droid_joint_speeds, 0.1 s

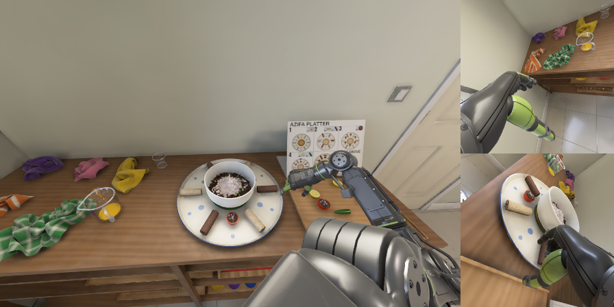R joints -40 41 62 108 92 -88 -72, 229 -514 99, 14 -10 -99, 67 74 2, 50, tips 15 2 125, 15 91 125, 7 43 74, -10 40 66, -21 39 60. L joints 49 112 -5 108 113 -90 15, 290 439 469, 0 0 -100, -100 0 0, 96, tips 15 12 123, 21 -106 124, 4 -106 125, -13 -107 122, -28 -104 102. Torso joints 461. Base. Head -40 37. Camera 85 -56 614, 61 -51 -60, -64 -77 0

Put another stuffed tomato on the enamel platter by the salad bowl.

[-0.09, -0.05, 0.36, -0.42, -0.12, 0.00, 0.11, 0.48, 0.000, 0.000, 0.000, 0.000, 0.000, 0.000, 0.000, 0.000, 0.000, 0.000, 0.000, 0.000, 0.000, 0.000, 0.000, 0.00, 0.00, 0.00, 0.00, 0.00, 0.00, 0.00, 0.00, 0.000, 0.000, 0.000, 0.000, 0.000, 0.000, 0.000, 0.000, 0.000, 0.000, 0.000, 0.000, 0.000, 0.000, 0.000, 0.000, 0.000, 0.000, 0.00, 0.00, 0.00]
